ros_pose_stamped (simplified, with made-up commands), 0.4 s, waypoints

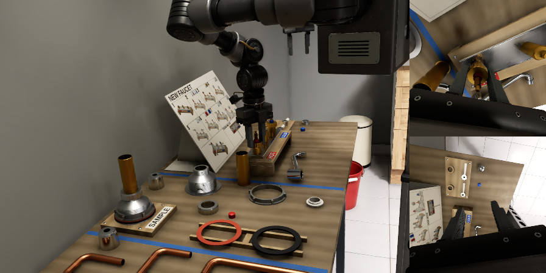R 400 -330 317, 0 0 -100, -82 -57 0, 50. L 372 87 96, 0 0 -100, -42 -91 0, 36. Base. Camera -238 1139 553, 58 -75 -33, -81 -58 -10
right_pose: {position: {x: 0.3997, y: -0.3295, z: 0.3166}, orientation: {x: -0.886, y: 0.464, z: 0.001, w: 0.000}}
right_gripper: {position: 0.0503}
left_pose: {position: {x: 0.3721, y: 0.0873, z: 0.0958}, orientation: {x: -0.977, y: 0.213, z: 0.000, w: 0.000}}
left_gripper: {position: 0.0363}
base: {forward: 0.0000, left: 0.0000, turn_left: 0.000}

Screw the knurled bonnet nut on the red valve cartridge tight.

right_pose: {position: {x: 0.3995, y: -0.3295, z: 0.3170}, orientation: {x: -0.886, y: 0.464, z: 0.000, w: 0.000}}
left_pose: {position: {x: 0.3712, y: 0.0872, z: 0.0957}, orientation: {x: -0.740, y: 0.673, z: 0.000, w: 0.000}}
left_gripper: {position: 0.0263}
base: {forward: -0.0001, left: 0.0000, turn_left: 0.000}
